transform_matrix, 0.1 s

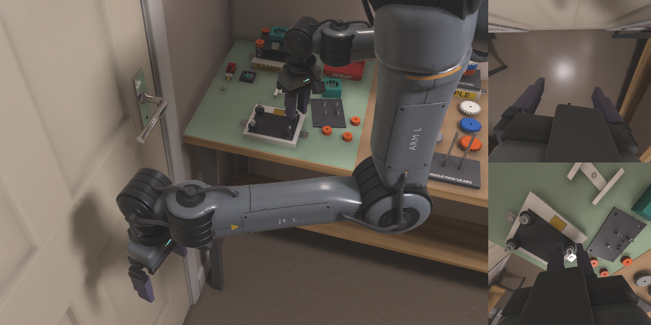R 311 -163 50, 0 0 -100, -48 -88 0, 27. L 330 380 71, 0 0 -100, 0 -100 0, 94. Base. Camera -23 729 852, 33 -61 -72, -88 -47 0
right matrix: 0.877 -0.481 0.001 0.311 -0.481 -0.877 0.000 -0.163 0.001 -0.001 -1.000 0.050; gripper: 0.027
left matrix: 1.000 0.000 0.000 0.330 0.000 -1.000 0.000 0.380 0.000 0.000 -1.000 0.071; gripper: 0.094
base: 0.000 0.000 0.000

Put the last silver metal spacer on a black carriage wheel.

right matrix: 0.877 -0.481 0.003 0.311 -0.481 -0.877 0.001 -0.163 0.002 -0.002 -1.000 0.054
